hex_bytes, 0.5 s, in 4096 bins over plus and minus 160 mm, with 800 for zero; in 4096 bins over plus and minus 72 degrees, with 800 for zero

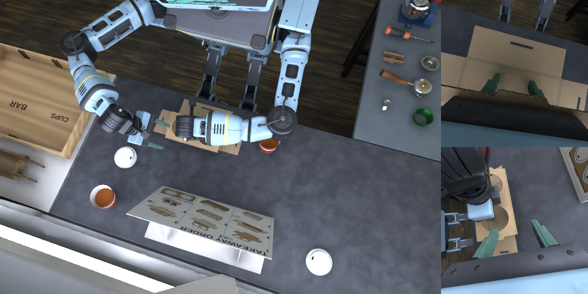R -247 1096 453, 58 81 4, -29 25 -92, 70. L -122 1182 529, 13 90 41, 95 0 -30, 60. Base. Camera 1198, -3 94 35, 100 4 0

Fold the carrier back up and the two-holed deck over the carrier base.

7788098B28008008005D3800800800800800800754800800800
